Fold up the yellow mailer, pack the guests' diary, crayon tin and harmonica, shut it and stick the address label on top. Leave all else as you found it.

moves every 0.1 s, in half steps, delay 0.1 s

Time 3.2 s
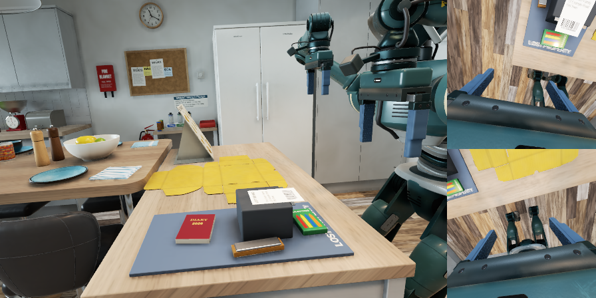C513 R580508468501600500495500600110e594466541 L571527360499600501495499600110e643475336

hold
B501498500
B505492501
B509484502
B513476503
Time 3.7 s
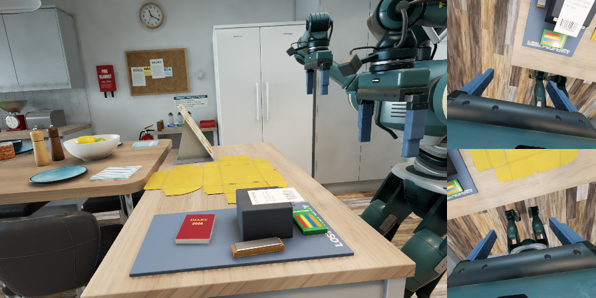C513 R579508470500600500495500600110e591466543 L570527363499600501495499600110e641475339

B516471503
B519468504
B519468504
B518469504
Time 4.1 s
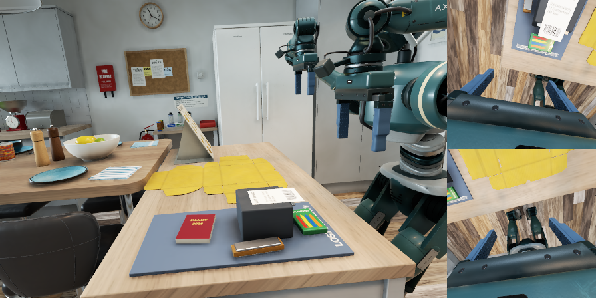C513 R570508482501600500493500600110e583466555 L562527374499600501494499600110e634475351

B515473503
B512479502
B507487501
hold
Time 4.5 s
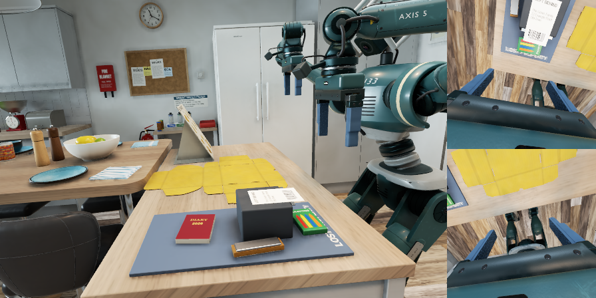C513 R564508491501600500493500600110e576466563 L557527383499600500493500600110e629475360

hold
hold
hold
hold
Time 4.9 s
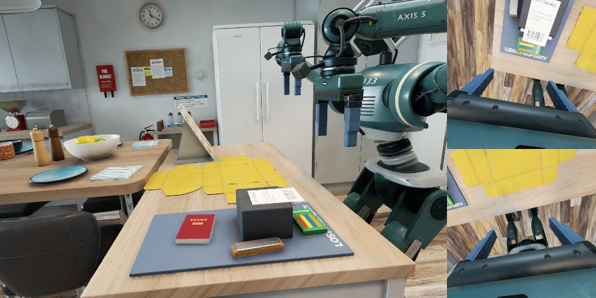C513 R565508490501600500493500600110e577466563 L558527382499600501493499600110e630475359

hold
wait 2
L502500499
L504500495500498500500
L506500490503496501500
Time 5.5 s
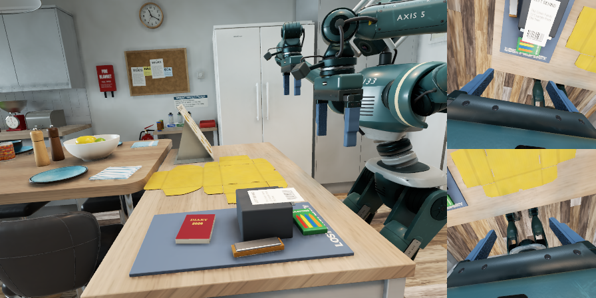C513 R565508490501600500493500600110e577466563 L558527382499600501493499600110e630475360

L507500484503492501500
L512500480504490500500e519506494
L517500477504490500500e524506493
L520500475507488501500e526514490
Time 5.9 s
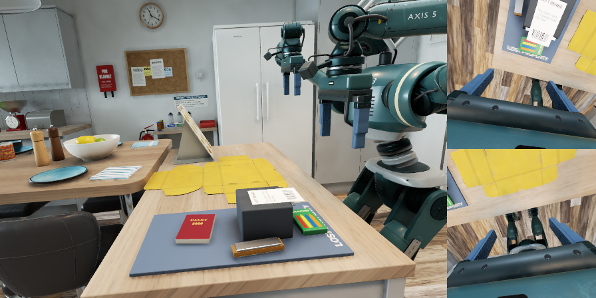C513 R565508490501600500493500600110e576466563 L560527378498600504487496599110e634478358

L521504472509486500500e529522486
L521506472510484501500e529526486
L524510473512484500500e532530487
L526514476513486499500e532532487
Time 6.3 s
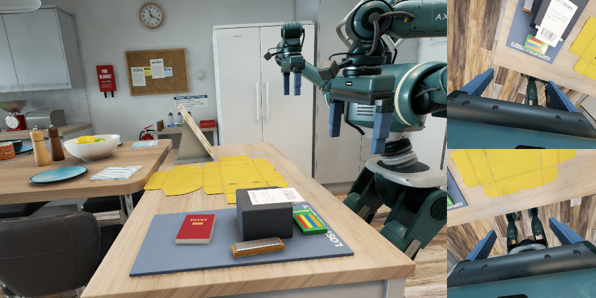C513 R565508490501600500493500600110e576466563 L564528373497599510478490597110e638481356

L525518479515486498500e526540485
L522520486517486497500e523546485
L520524491520488498500e520550487
L517528497521490497500
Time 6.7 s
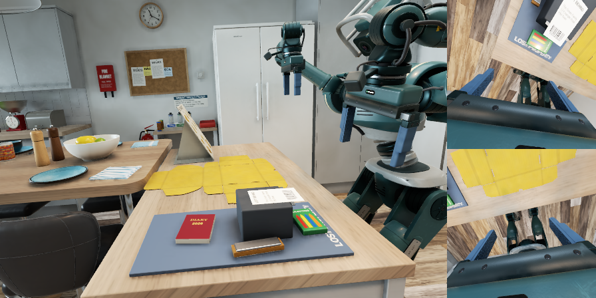C513 R565508490501600500493500600110e576466563 L570532369496597523467477591110e645492352

L513532507521492497500
L506532515520496495500e500556491
L500530525522500494500e489558492
L494530533522502494500e481562495
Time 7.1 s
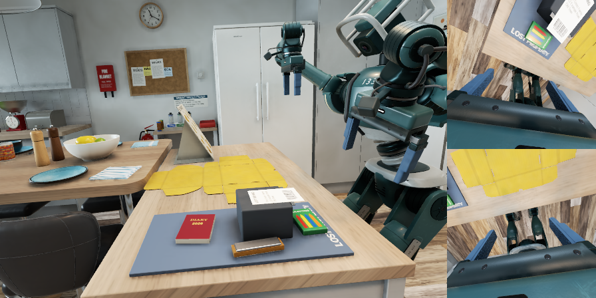C513 R565508490501600500493500600110e577466563 L571538371497593536463465586110e646501350

Re500500500 L487528542520506495500e471560498
L481524547519508496500e463554500
L471518555519510496500e451550502
L468518557514512497500e446540505
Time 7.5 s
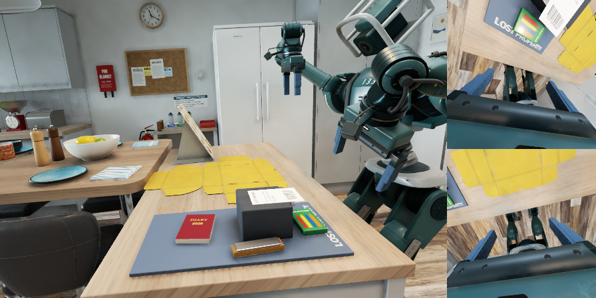C513 R565508490501600500493500600110e576466563 L567544381503586551466453581110e638516350

L463510553509510500500e445526508
L458506551504508500500e441516510
L452504545501506502500e444504511
L446502542499506503500e447496512
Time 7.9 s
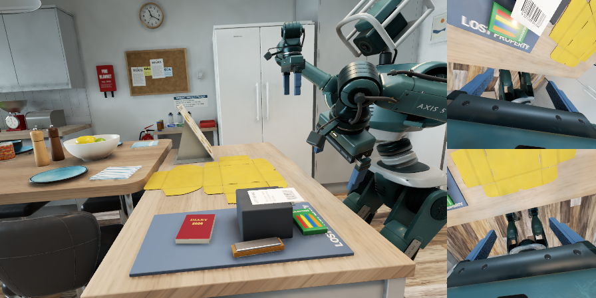C513 R565508490501600500493500600110e576466563 L560546390507584554470450581110e630520351

L446500539496504505500e450490512
L446496535492502507500e452482513
L449494531491500508500e457476513
L451490527488500507500e453468515
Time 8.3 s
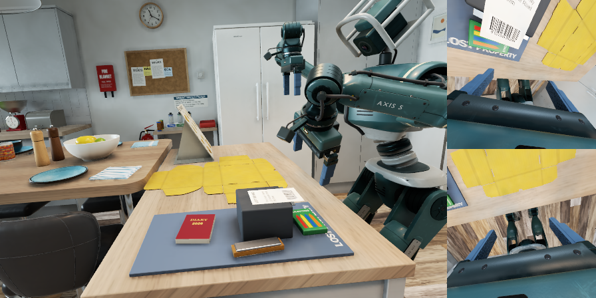C513 R565508490501600500493500600110e576466563 L549545398505586551474452584110e618518354

L455490525485502506500e458464515
Re501498502 L458486524485504506500e461458517
L462486522483506507500e467456519
L467486519482506508500e463456521
